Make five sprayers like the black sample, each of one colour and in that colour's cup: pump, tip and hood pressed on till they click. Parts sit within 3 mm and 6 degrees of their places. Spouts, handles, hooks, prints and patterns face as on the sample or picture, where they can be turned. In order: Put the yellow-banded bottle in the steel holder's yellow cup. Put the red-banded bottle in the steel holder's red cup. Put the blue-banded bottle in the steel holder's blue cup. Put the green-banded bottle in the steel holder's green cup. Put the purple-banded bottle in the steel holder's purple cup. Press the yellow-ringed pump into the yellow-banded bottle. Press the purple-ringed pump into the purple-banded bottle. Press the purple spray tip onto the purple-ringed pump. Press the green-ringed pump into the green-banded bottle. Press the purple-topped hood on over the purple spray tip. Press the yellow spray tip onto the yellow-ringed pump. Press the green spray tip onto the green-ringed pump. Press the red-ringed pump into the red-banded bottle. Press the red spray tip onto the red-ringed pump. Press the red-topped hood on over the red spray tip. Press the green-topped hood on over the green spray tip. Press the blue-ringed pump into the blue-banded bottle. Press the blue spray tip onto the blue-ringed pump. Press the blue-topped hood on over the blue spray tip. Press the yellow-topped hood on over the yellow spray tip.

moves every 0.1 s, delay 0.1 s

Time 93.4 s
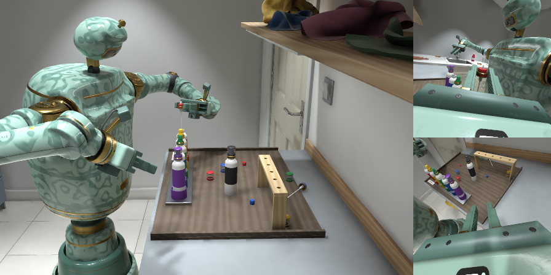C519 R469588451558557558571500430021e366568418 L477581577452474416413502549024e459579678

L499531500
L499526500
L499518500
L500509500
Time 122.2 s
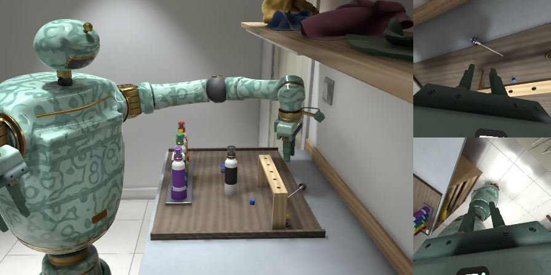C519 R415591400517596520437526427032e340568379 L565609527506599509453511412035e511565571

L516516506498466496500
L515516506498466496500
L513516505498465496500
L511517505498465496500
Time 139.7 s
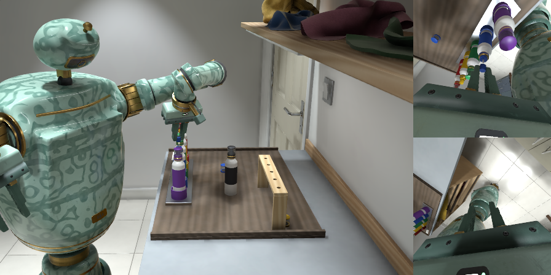C519 R415591400517596520437526427032e340568379 L478595530483591538409500460013e507552578

L500507500
L500507500
L499508501
L499508502
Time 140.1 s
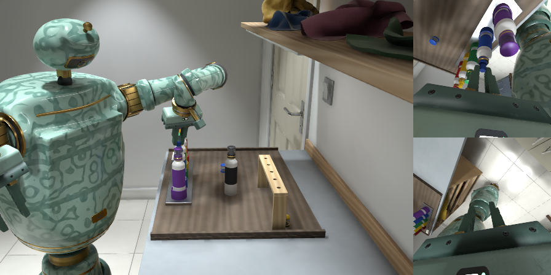C519 R415591400517596520437526427032e340568379 L478598529483591538409500460013e507554578

L499509502
L499512502
L500512502
hold
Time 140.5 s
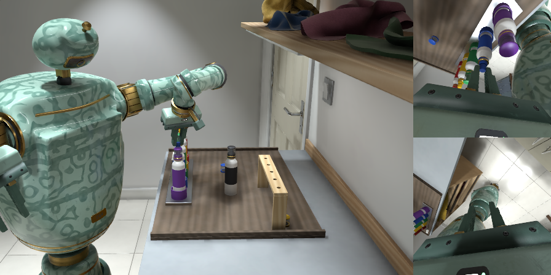C519 R415591399517596520437526427032e340568379 L478599530484591538409501459013e507555578

L501506501
L501501500
L500500501
hold
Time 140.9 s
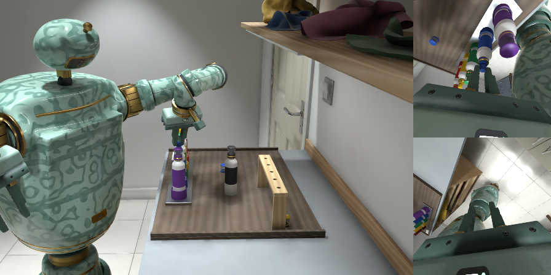C519 R415591400517596520437526427032e340568379 L478599529484591538409500460013e507555578

hold
hold
L500500500500500501521
hold
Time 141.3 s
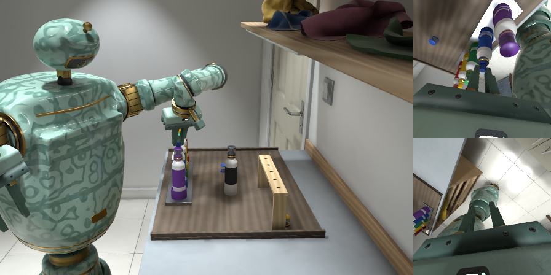C519 R415591400517596520437526427032e340568379 L478599530483591538409500460013e507555578

L500500500500500500500
hold
L500499500
L501494498
L502489496500501500500
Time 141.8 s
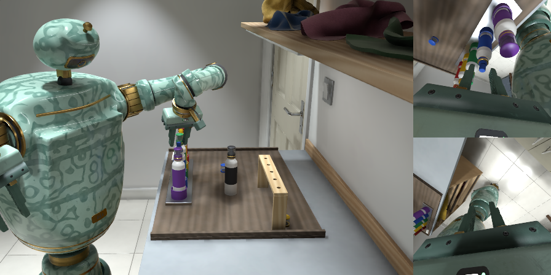C519 R415591400517596520437526427032e340568379 L478599529483591538409500460034e507555578

L506485498499504500500
L511484503497507501500
L518488512495512502500
L525494521494517502500
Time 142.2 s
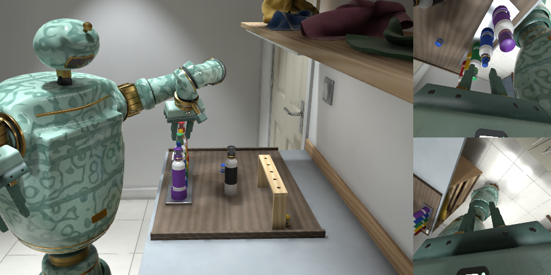C519 R415591399517596520437526427032e340568379 L481593529485592537406498465034e506550579

L531508529493519501500
L535524535493519499500
L536535538493517498500
L535539537494516498500
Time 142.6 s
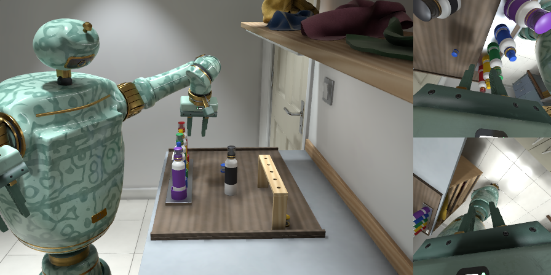C519 R415591399517596520437527427032e340568379 L494596541492595530400494492034e498551596

L534542536495515497500
L531544535495513497500
L526544532496511497500
L521541527498509497500
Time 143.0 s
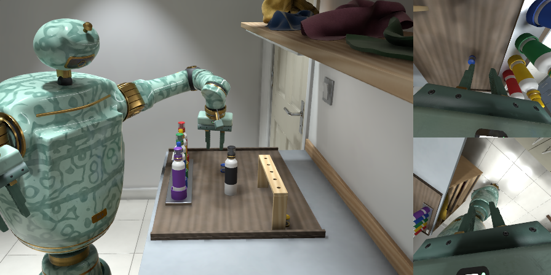C519 R415591400517596520437527427032e340568379 L509615556501598522401497514034e486564613

L513530518499506498500
L506518509
L502508504
hold
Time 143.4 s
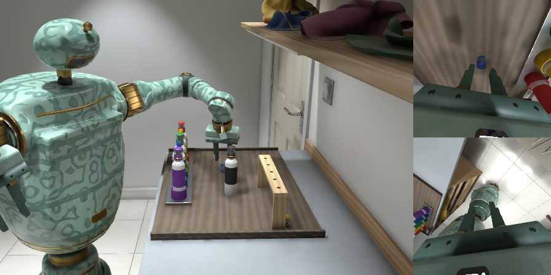C519 R415591400517596520437526427032e340568379 L516628564505598519403500523034e480570618

hold
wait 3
L500500499
hold
hold
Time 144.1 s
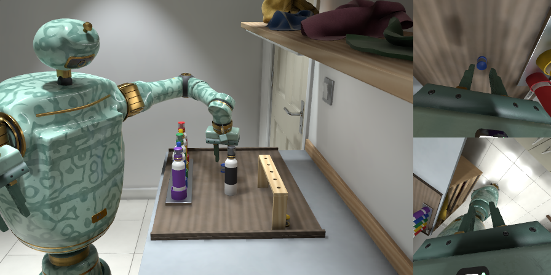C519 R415591400517596520437526427032e340568379 L516629565505598519403501523034e480570618

hold
L500506502
L501513503
L501514503
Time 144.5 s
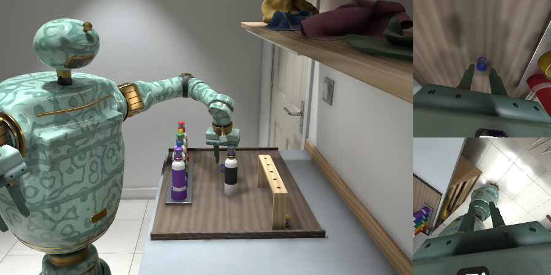C519 R415591400517596520437526427032e340568379 L516631565505598519403501523034e480570618

L501512503500501500500
L500510502
L500508502
L500504501
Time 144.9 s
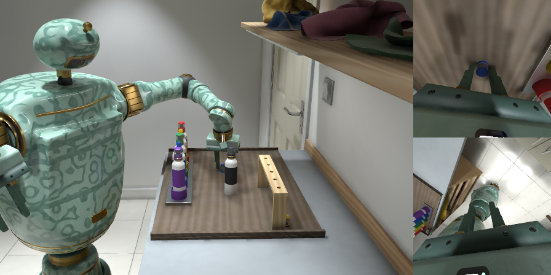C519 R415591400517596520437526427032e340568379 L517636566505598519403500524034e480571618

hold
hold
L500499500500500500466
hold
hold
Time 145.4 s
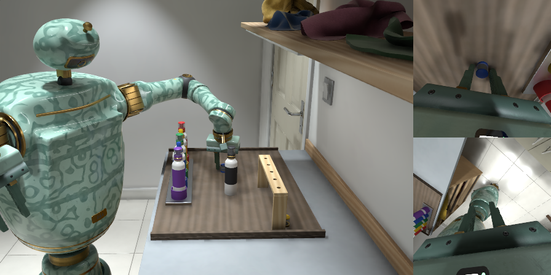C519 R415591400517596520437526427032e340568379 L517637566505598519403500524030e480571618

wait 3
L500499500
L499494499
L498486497500498500500
L493475491500491500500
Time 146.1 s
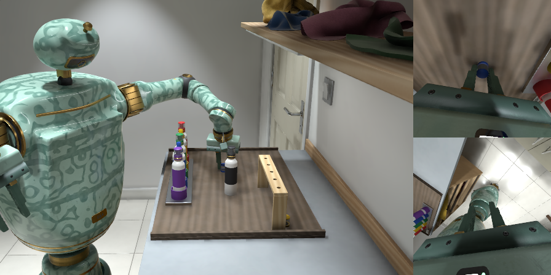C519 R415591400517596520437526427032e340568379 L517636566505598519403500524024e480571618

L486465485500484500500
L480458480500477500500
L476455477500471500500
L474455474500468501500
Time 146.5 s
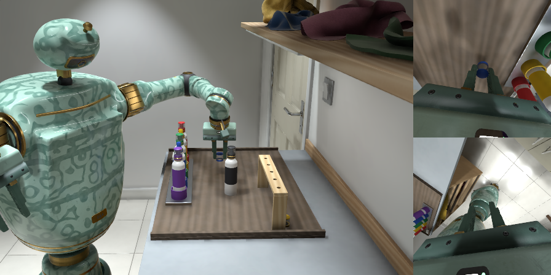C519 R415591400517596520437526427032e340568379 L512624561502598520400501507024e483568616

L472456472500468501500e516478482
L470458470500469501500e516475480
L468460467500469501500
L465467464499470501500
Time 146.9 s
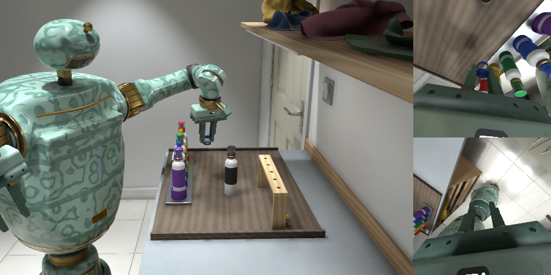C519 R415591400517596520437526427032e340568379 L499602548492598518411501455024e490559608

L463474463499472500500
L466484468500474501500
L471493475500476502500
L481499484499483501500
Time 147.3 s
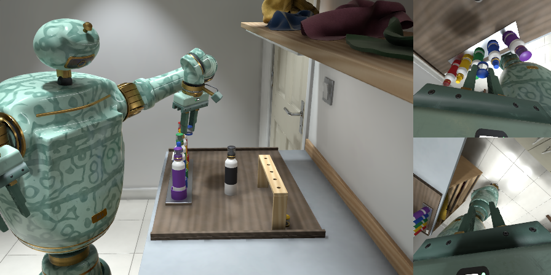C519 R415591400517596520437526427032e340568379 L485591534487598513433501425024e498552596

L489501492499490501500
L495501497
hold
hold
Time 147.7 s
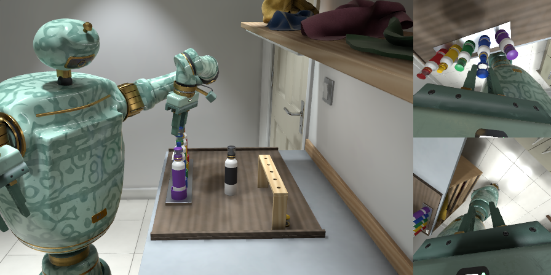C519 R415591400517596520437526427032e340568379 L478590529482598509452499412024e500553593

L499506500
L498512501
L499514501
L499514500
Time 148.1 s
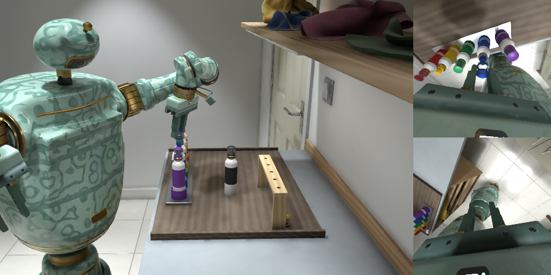C519 R415591400517596520437526427032e340568379 L478593529482598509452499413024e500554593

L499512500
L500510501
L500508501
L500507500
